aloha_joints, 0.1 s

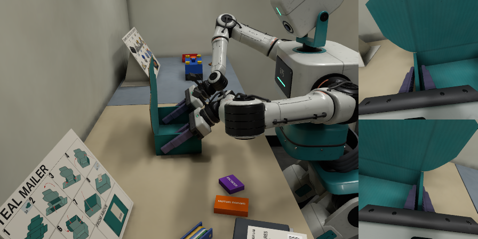R joints 117 29 -130 123 -144 66 -72, 560 -128 828, 81 1 -59, 8 -99 10, 15. L joints 97 30 -107 124 33 -87 105, 541 107 832, 81 6 -58, 6 -100 -2, 24. Torso joints 206. Base. Camera 424 1029 1358, 7 -91 -42, -100 -5 -5
[1.694, 0.530, -1.874, 2.158, 0.580, -1.519, 1.829, 0.19, 2.037, 0.504, -2.266, 2.146, -2.509, 1.149, -1.255, 0.11, 0.206, 0.000, 0.000, 0.000]

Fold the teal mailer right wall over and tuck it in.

[1.694, 0.529, -1.876, 2.159, 0.573, -1.523, 1.832, 0.19, 2.015, 0.523, -2.267, 2.170, -2.575, 1.168, -1.198, 0.19, 0.205, 0.000, 0.000, 0.000]
